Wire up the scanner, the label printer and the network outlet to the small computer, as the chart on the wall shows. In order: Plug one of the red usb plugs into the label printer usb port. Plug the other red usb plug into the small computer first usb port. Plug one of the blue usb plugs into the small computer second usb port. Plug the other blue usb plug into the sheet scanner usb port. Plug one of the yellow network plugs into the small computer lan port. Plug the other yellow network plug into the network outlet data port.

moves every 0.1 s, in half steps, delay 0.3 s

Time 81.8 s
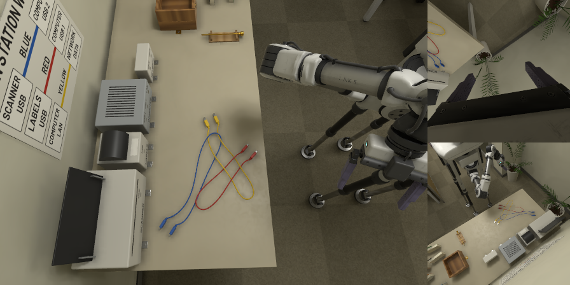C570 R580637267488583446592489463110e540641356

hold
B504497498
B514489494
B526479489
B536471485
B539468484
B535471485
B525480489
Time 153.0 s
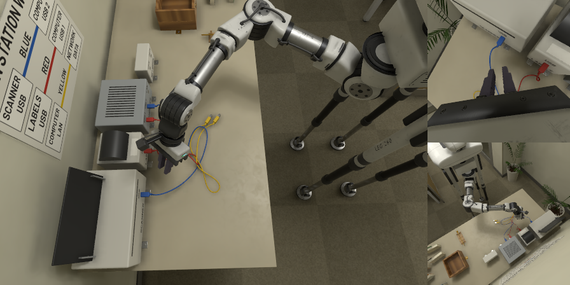C570 R459688295476586456421510561016e527641394

R533502532500426490500
R535504532502428490500
R533504534502428490500e483506459
R532504536504426490500e480498450
R532504536505426493500e482492450
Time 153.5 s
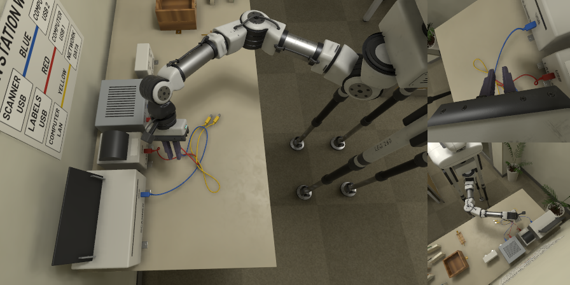C570 R467688304514585450402517501016e525652393

R532506536505426493500e486482453
R530506538507428493500e488460453
R530506538507428493500e490444454
R530508540509426495500e497442461
R529506542509426495500e502438466
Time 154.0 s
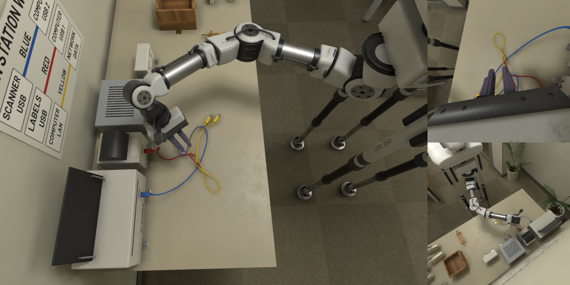C570 R476689314549584475425525438016e520649380

R529508542509426497500e507436473
R529508542509428497500e507444481
R527512541508428499500e509460495
R527514543508428499500e510472510
R529516545510428502500e513474520
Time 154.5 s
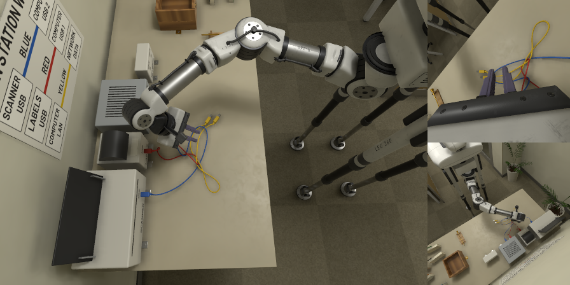C570 R483691325555582515478532408016e521634373

R528516547510428502500e515474529
R528520547508426503500e518472536
R530526550508428503500e523472543
R532532552507430505500
R534542552505436505500e524496559
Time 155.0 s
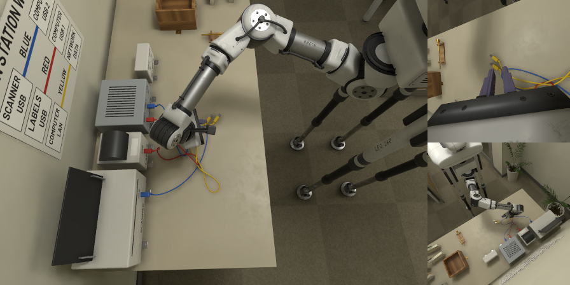C570 R491695336533580551535539415016e525627378

R530552550505444505500
R524560537504466503500
R514558523
R507538509
hold
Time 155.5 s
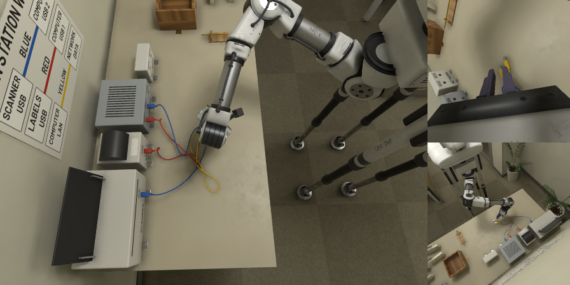C570 R498704348499578563571545446016e530625389

R502500500500500500500
hold
R500500500
R500508498
R501522494
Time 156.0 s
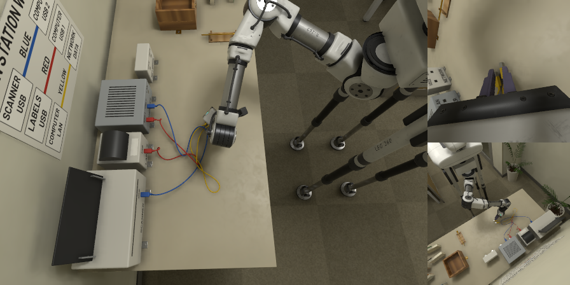C570 R500712351495577563574546450016e529628392

R501532494498498498500
R501532496497498495500
R500522502495500495500
R495510505
R490510509497500495500
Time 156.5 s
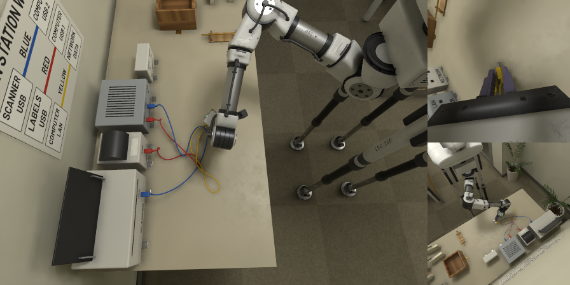C570 R500716350495577563574545451016e528631391

R488510510494500489500e504504511
R488514508489500482500e506506515
R493514507485500479500
R495510505487500482500
R495512505
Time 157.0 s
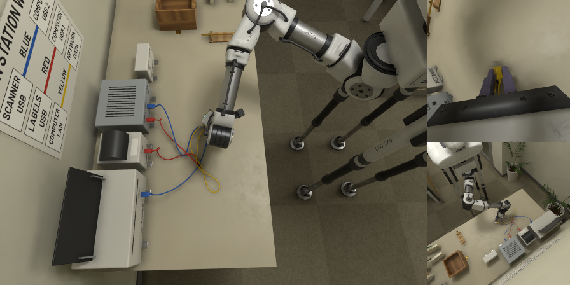C570 R498717351499580560577539449017e529633393

hold
hold
R497512506498500500497
R498506502
R500500500
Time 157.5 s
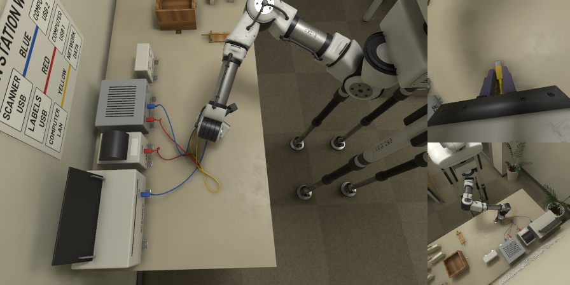C570 R498718352507583555580528447016e529634395

R500498500498500498509
hold
R505498497
R509500493500502500500
R509504493493510493497
R509508495489520484500
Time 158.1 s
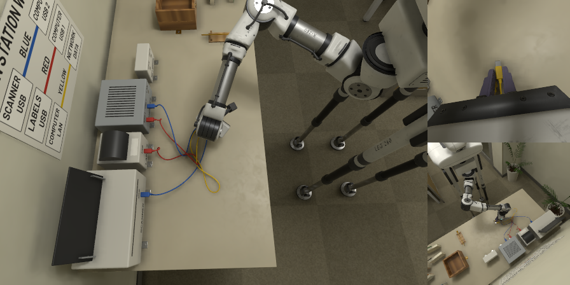C570 R497717352508584554580527447015e529634395

R504510499483526479500
R502512500483528481496
R502512500481528481500e505528519
R502514500483524483500e505524517
R502514500488516490500
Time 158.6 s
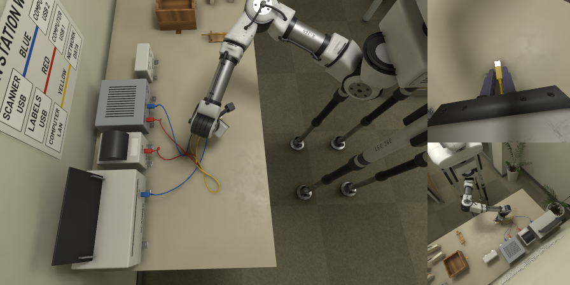C570 R499718350521586547575516436015e529638397

hold
R502510500498502500496
R502510500500500500509
hold
hold
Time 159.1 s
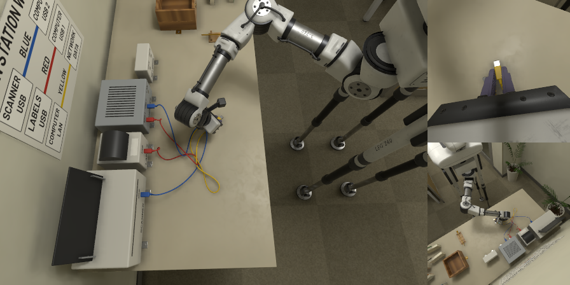C570 R499719350539587532564500423013e530642400

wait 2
R498484502500498502490
R491460505500502502500
R480440513500518500500e510468504
R470440521500538498500
R463450526500552498500
R463464528500556500500
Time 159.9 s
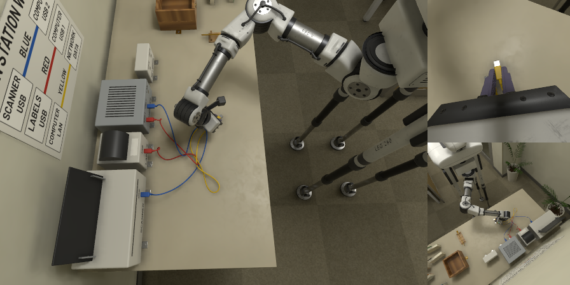C570 R498715351538587531563500422013e531639401

R465472526502558500500e507496509
R469478527502558498500e507496509
R471480528500558498500e510498514
R471484528500558500500e511504518
R473486526500558500500e511502518
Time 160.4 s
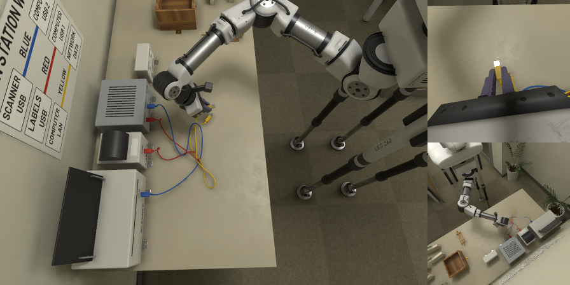C570 R489704357549586511522500402013e533637403

R476488524500558500500e515500521
R477488527500558500500e518500525
R477488527498558500500e522500528
R480490525498558500500e525500531
R482492523498558500500e527496531
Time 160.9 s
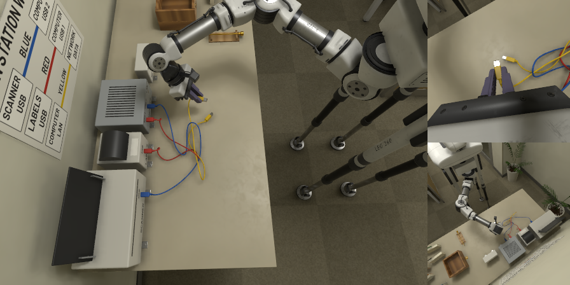C570 R482700364549586485471500404013e537638408

R482492521500558500500
R482492521500558500500
R484492520498558500500e537492535
R484494520498558500500e541486533
R486494520498558500500e543492536
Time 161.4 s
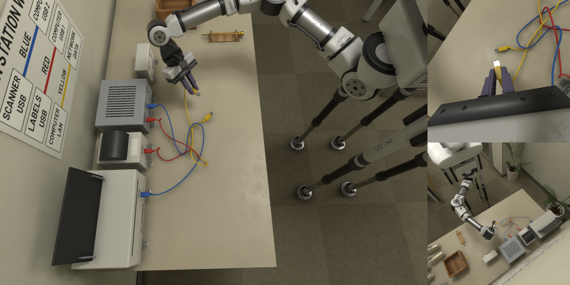C570 R477697370536585463428500431013e544637416

R487496516498558500500e546508540
R487496516498558500500
R485496514498558502500
R485494514498558502500
R486496512498558500500
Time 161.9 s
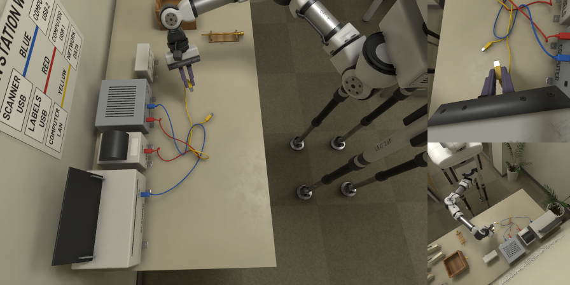C570 R474696374513585448403500475013e555637426

R486496512498558500500e543490522
R484498509500558502500
R484496509500558502500
R483498507500558500500e533478510
R481498505498558500500e522478504
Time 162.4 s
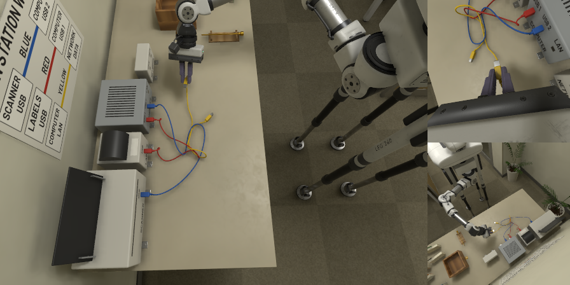C570 R470695377489584447402500521013e564634431

R479498505498560502500e518478501
R479498506500560502500e511476496
R477500504500558502500e503476492
R473500504498558502500e490474486
R469500503498558502500e481474481
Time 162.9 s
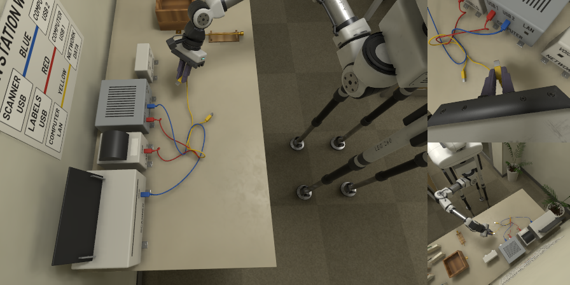C570 R465695379461584461429500570013e571627432

R465502504500560502500e471484479
R459504505500558502500e461502479
R448508507500552502500e452526484
R441514512500542502500e445546487
R443520515500526502500e451546488
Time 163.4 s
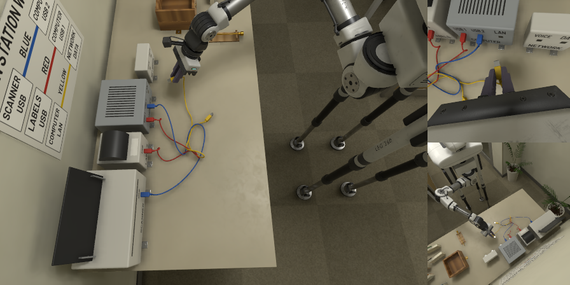C570 R457695380446583484472500596013e566623428

R453522512
R472516507500502500500
hold
hold
hold
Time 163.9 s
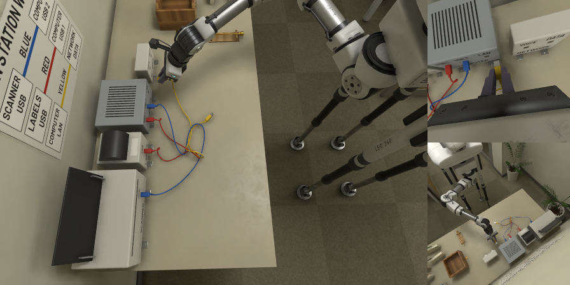C570 R445699382444583498497500600013e557631425

hold
R498510489
R496522477
R493532468500500502500
R493534468
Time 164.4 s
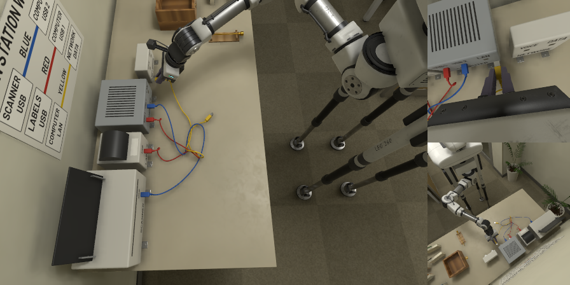C570 R444700382444583498497500600013e556632425

R492528474
R489520482
R487510492
R487504496
R492500501
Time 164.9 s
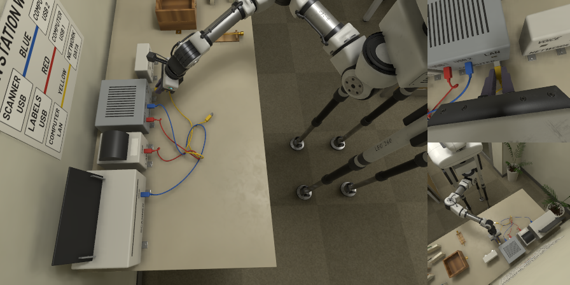C570 R442707375443582498497500600013e550637422

Re497494495
hold
hold
hold
R496500497
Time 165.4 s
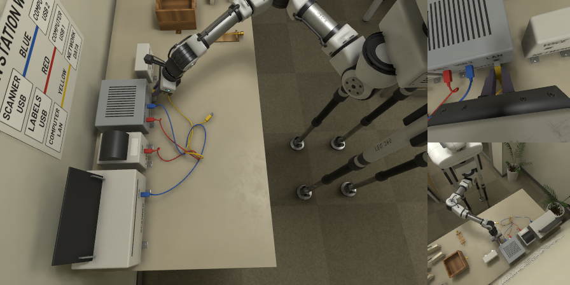C570 R440708375443582498497500600013e549637421

R492498497
R486498498
R484500499
R480500499
R480500499
R478500498
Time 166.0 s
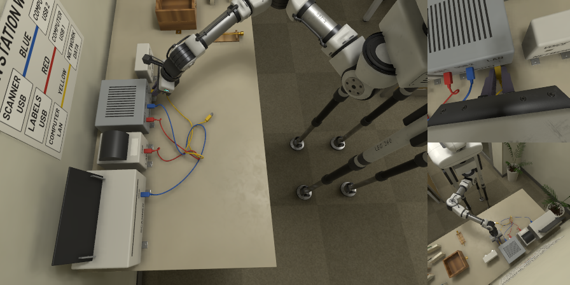C570 R439708375443582498497500600013e548637420

R474500498
R480500497
hold
hold
R488500498
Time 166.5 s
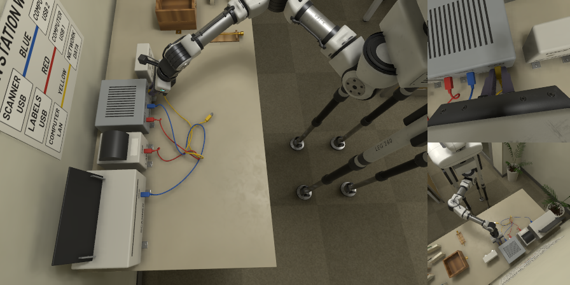C570 R436708375445583498497500600013e546639418

R494500499
R498500498
R500500498
hold
hold
R500500498500500502518
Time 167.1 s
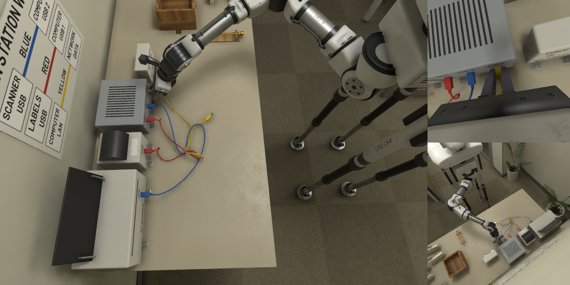C570 R436708375444582498497500600013e546639419

hold
hold
hold
hold
hold
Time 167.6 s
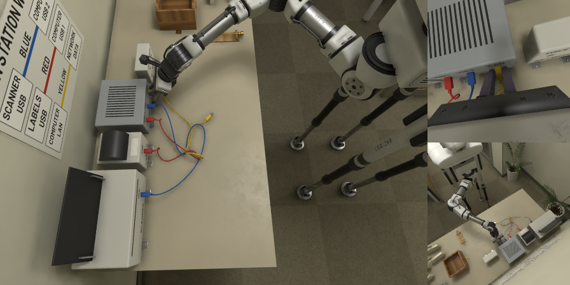C570 R436708374443582498497500600031e546639419

R502496500
R506476499e506478499
R514454500500498500486
R525444496500486500500
R534448492498472498500
R539460484494452497500
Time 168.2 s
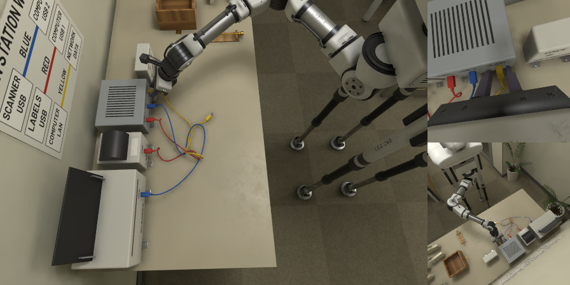C570 R437703374442582498496500600031e548635420

R540472480493438495500
R540484480493428495500e525556533
R536490480493426493500e505562517
R536494480493426493500e491560505
R536496480493424491500e479558492
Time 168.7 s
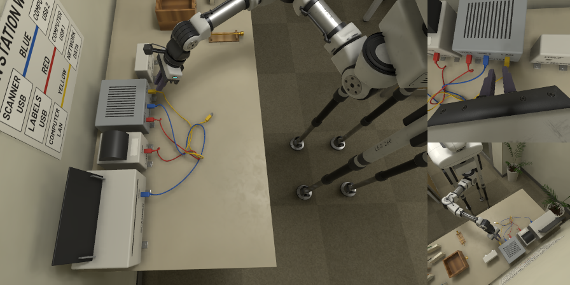C570 R447693371451583472456504590017e557640428

R534498479495424491500e467544480
R534500481495426491500e458530471
R534502481497426491500e450518461
R533502483500426490500e445510452
R531504483502426490500e441504443
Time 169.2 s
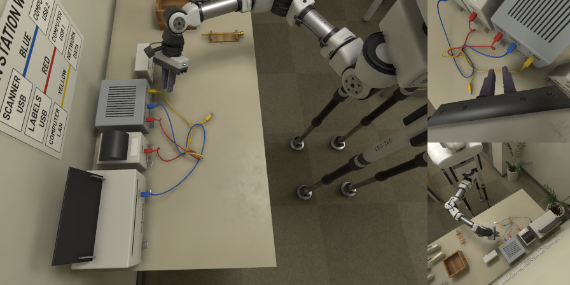C570 R455692366481583447414512550017e553651427

R531504483502426490500e440498437
R531504485504426490500e444496434
R531502487504426490500e445492430
R531506487506426491500e449482428
R531506487507426493500e460464434
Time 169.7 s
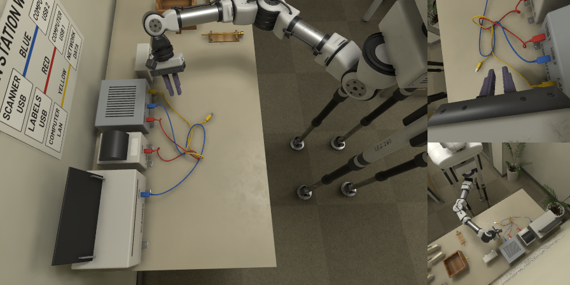C570 R463693363523582448403519488017e540653415

R531506487507426495500e468450438
R530506489509426495500e472444438
R530508491509426495500e479446444
R528508491509426495500e486450449
R528508491509426497500e493446456
